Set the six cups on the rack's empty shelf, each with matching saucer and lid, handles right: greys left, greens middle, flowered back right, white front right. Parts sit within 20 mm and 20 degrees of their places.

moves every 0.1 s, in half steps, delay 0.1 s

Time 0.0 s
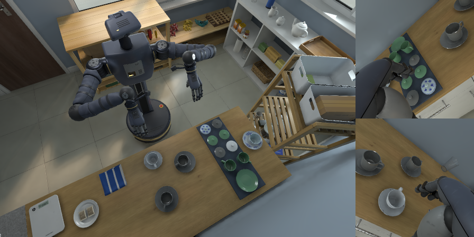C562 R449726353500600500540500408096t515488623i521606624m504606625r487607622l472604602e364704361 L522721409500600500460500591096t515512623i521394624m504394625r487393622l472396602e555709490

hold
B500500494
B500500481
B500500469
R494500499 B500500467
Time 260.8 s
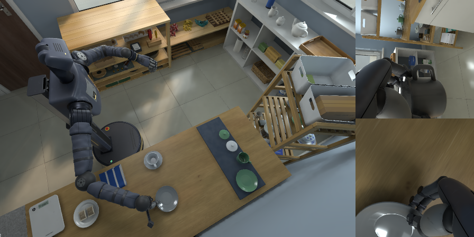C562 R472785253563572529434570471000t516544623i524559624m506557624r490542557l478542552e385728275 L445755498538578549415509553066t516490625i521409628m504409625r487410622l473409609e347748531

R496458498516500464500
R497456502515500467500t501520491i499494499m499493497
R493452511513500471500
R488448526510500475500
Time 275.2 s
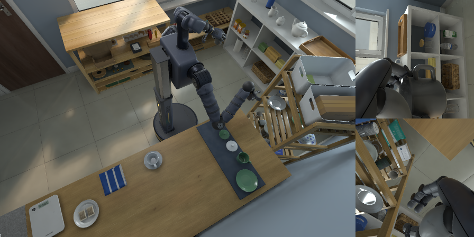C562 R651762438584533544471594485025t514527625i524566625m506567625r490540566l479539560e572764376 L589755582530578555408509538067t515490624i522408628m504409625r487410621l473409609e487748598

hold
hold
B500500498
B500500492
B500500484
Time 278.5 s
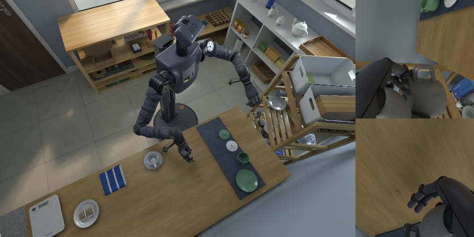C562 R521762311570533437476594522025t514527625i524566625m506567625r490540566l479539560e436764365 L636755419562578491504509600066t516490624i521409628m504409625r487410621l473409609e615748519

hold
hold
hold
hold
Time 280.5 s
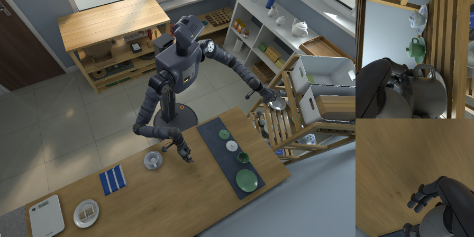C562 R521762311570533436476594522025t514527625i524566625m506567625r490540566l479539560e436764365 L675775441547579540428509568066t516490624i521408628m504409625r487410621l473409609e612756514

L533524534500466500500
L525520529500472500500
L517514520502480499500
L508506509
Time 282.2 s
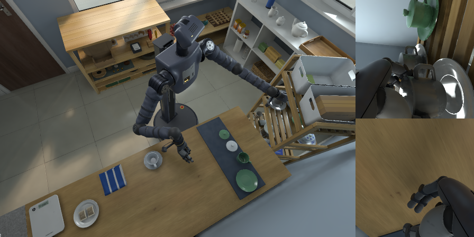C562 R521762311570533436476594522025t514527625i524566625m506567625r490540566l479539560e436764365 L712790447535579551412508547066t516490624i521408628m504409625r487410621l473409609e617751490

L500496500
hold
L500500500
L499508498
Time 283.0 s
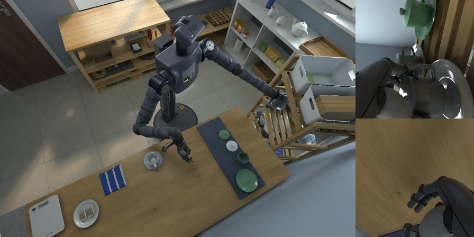C562 R521762311570533436476594522025t514527625i524566625m506567625r490540566l479539560e436764365 L714795447536578551412509548066t516490624i521408628m504409625r487410621l473409609e616752488

L499512498t500481498m499513498r500502501
hold
Lr500503501
L500502500r501504500
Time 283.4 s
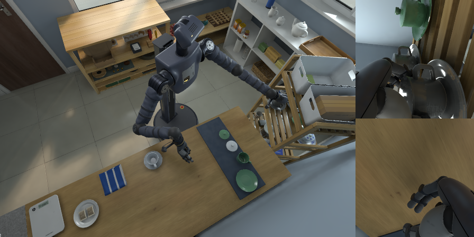C562 R521762311570533436476594522025t514527625i524566625m506567625r490540566l479539560e436764365 L714796447536578551413509548066t516490624i521408628m503409625r487410622l473409609e616752488

hold
L500502500t500486499i500501500m501509499r501503500l500499500
Lt500495500m500503500r500501500
Lt500501500i500499500m500499500r500499500
Lt500502500i500498500m500498500r500497500l500498499
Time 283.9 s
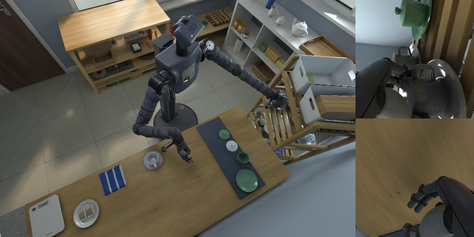C562 R521762311570533436476594522025t514527625i524566625m506567625r490540566l479539560e436764365 L714796447536578551413509548067t515491624i521408627m503408625r487410622l473408608e616752488

Lt500503500i500496500m500497500r500496500l500497499
Lt500504500m500496500r500496500l500496498
Lt500514500i500494498m501491500r500491500l500493497
Li500492498m501494500r500493500
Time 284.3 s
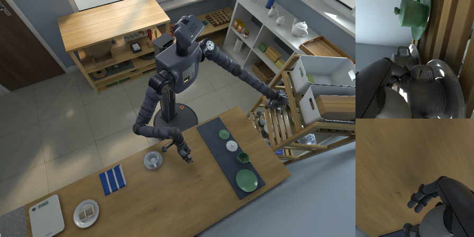C562 R521762311570533436476594522025t514527625i524566625m506567625r490540566l479539560e436764365 L714797447536579551413509548079t515497625i521405627m503402625r487404622l473405607e616752488

Li500491497m501498500
Li500492498
hold
Li500498499
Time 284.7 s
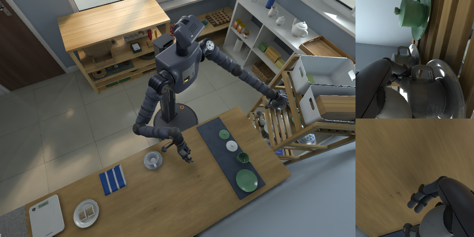C562 R521762311570533436476594522025t514527625i524566625m506567625r490540566l479539560e436764365 L714797447536578551413509548093t515506624i521397625m504400625r487399622l473400605e616752488

Li500502501
Li500504501
hold
hold
hold
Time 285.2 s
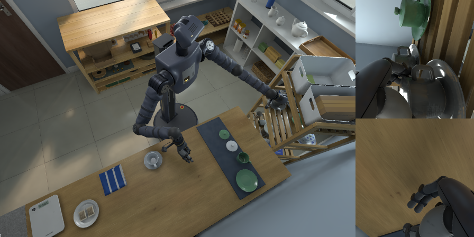C562 R521762311570533436476594522025t514527625i524566625m506567625r490540566l479539560e436764365 L714797447536578551413509548091t515506624i521400626m504400625r487399622l473400605e616752488

L496496493
L491492485
L486484473
L480478463
L470474455e500496486
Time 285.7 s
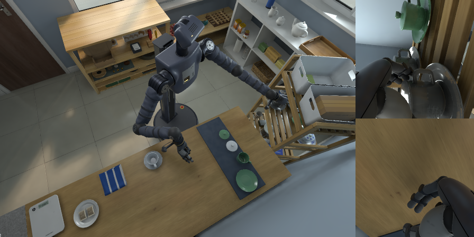C562 R521762311570533436476594522025t514527625i524566625m506567625r490540566l479539560e436764365 L712795444536579551413509548091t515506624i521400626m504400625r487399622l473400605e616752486

L457474454
L438478468
L417486488
L409478502
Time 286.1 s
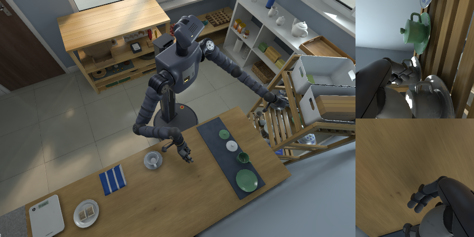C562 R521762311570533436476594522025t514527625i524566625m506567625r490540566l479539560e436764365 L702790434536578551413509548091t515506624i521400626m504400625r487399622l473400605e614754486

L410464506
L429462507
L450470503
L475482501
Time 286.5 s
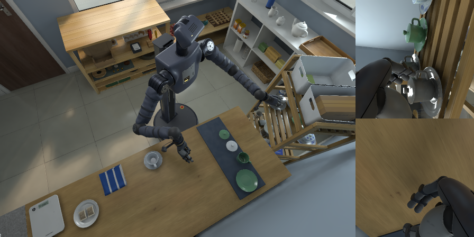C562 R521762311570533436476594522025t514527625i524566625m506567625r490540566l479539560e436764365 L683783435536578550413510548091t515506624i521400626m504400625r487399622l473400605e611759494

hold
hold
hold
L486486485500506504500t500495500i500503500m500505500r501503500l500503502
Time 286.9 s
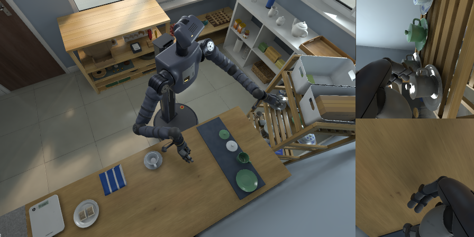C562 R521762311570533436476594522025t514527625i524566625m506567625r490540566l479539560e436764365 L680781435536578551413509548091t515506624i521400626m504400625r487399622l473400605e611759495

L469470470498512508500t500488500i500511500m500512500r501511500l500510504
L453458451496520512500t500488500i500511500m500512500
L442452437495524515500t500489500i500510499m500512500r500511500l500507503e508488474
L435450430495526515500t500488500i500510500m500512500r500511500l500511501
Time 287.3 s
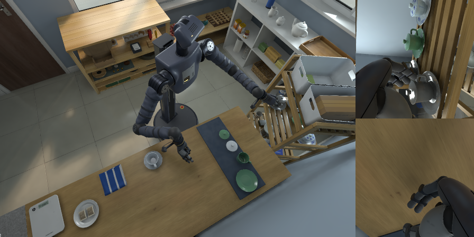C562 R521762311570533436476594522025t514527625i524566625m506567625r490540566l479539560e436764365 L672774427536582545418504557068t515495624i521411626m504412625r488410622l473409608e612758491

L434454428495528515500t500488500i500511500m500512500r500511500l500514501
L433470426493528516500t500500499i500501500m501500500l500507500
L429484424493526516500t500495500i500504500m500501500r500507500l500504499
L428494422493526516500t500499500i500504500m500503500r500503500
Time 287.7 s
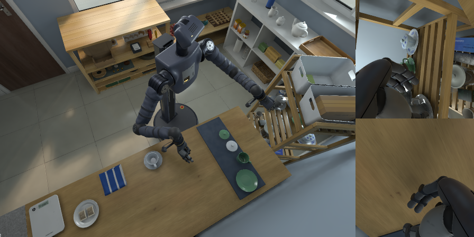C562 R521762311570533436476594522025t514527625i524566625m506567625r490540566l479539560e436764365 L659766412535587535430499572048t515485624i521420626m504422625r488421622l473421610e612757484

L430498421493526516500t500496500r500503500l500502500
L430500421494528518500t500497500i500502500m500501500
L430500421494528518500t500488498i500506499m500502499
L428500422493526516500t500498500i500503500m500501500
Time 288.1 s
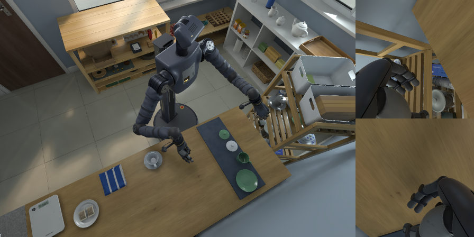C562 R521762311570533436476594522025t514527625i524566625m506567625r490540566l479539560e436764365 L641766392529593523449494586042t515482624i521424626m504424625r488425622l473423609e607757469

L427500420493526516500t500492499i500506499m500504500e490484457
L429500419493528516500t500505501i500498500m500500501e508466467
L433502422493528516500e505466466
L437512429493526516500e490484464
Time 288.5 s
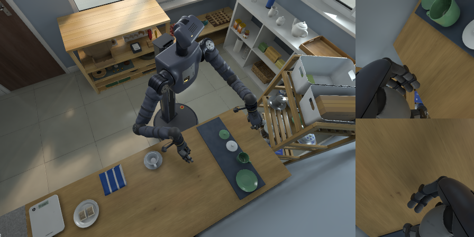C562 R521762311570533436476594522025t514527625i524566625m506567625r490540566l479539560e436764365 L627766375522596515467493594032t515475624i521429625m504427625r488425622l473423609e606753462

L440524434493526516500
L446534439493528516500
L450540442492528517500
L451544443492526517500
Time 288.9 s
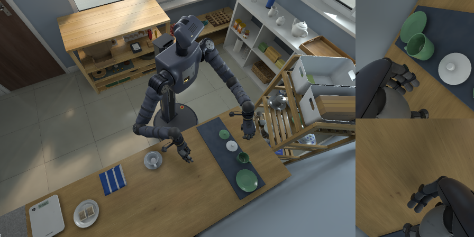C562 R521762311570533436476594522025t514527625i524566625m506567625r490540566l479539560e436764365 L613771360513599507488494599040t515481624i521426625m504426626r488425622l473423609e602751454

L455542446493524516500
L464534457496520512500
L474522469495516508500e489492483
L486512485e499494494
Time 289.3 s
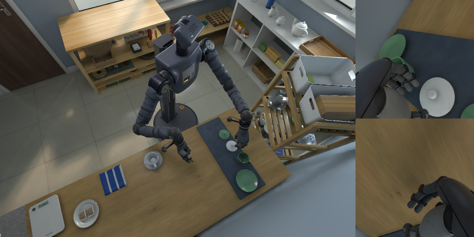C562 R521762311570533436476594522025t514527625i524566625m506567625r490540566l479539560e436764365 L603780348502600502507498600040t515481624i521426625m504426626r488425622l473423609e596751447

L496504498498502501500
hold
hold
L500508500
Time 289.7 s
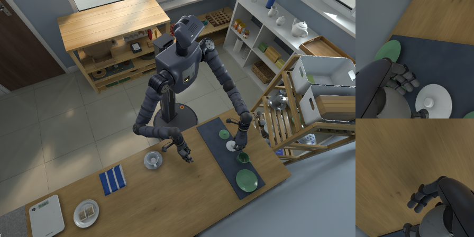C562 R521762311570533436476594522025t514527625i524566625m506567625r490540566l479539560e436764365 L601781346500600500511500599040t515481624i521426625m504426626r488425622l473423609e595750446

L498520501
L498532504
L498536504498500501500
L499532503
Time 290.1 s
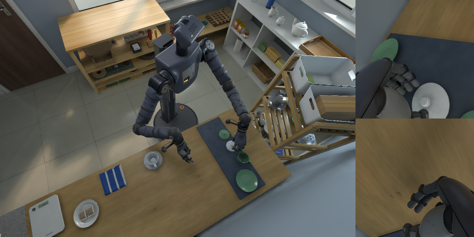C562 R521762311570533436476594522025t514527625i524566625m506567625r490540566l479539560e436764365 L600785346500600500511500599040t515481624i521426625m504426626r488425622l473423609e595752447

L499524503
L500512500
hold
hold
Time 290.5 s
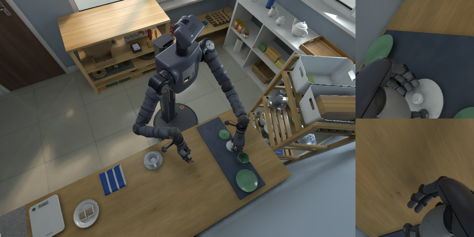C562 R521762311570533436476594522025t514527625i524566625m506567625r490540566l479539560e436764365 L600791346500600500511500599040t515481624i521426625m504426626r488425622l473423609e594754448

hold
Lt500494500i500504500m500506500r500506500l500504500
hold
Li500504500m500506500r500506499l500504500
Lt500496500i500504500m500506500r500506499l500505500
